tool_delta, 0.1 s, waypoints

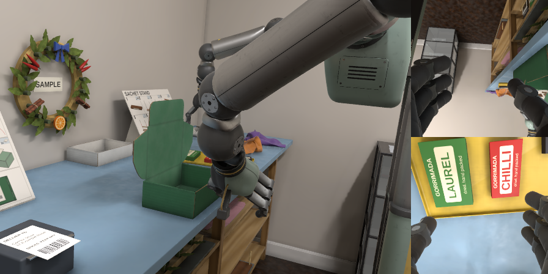R 5 244 1531, 1 100 0, 98 -1 -22, 102, tips 0 -61 145, 23 59 147, 0 59 147, -23 59 147. L 103 265 749, 29 67 68, -92 0 39, 65, tips 0 43 145, 23 -40 147, 0 -40 147, -23 -41 147. Base. Camera 391, 2 18 98, 100 -8 0

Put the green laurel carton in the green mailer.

R501499499500500500501t500500500i500500500m500500500r500500500 L499501501500500500499t500500500i500500500m500500500r500500500 B554468500
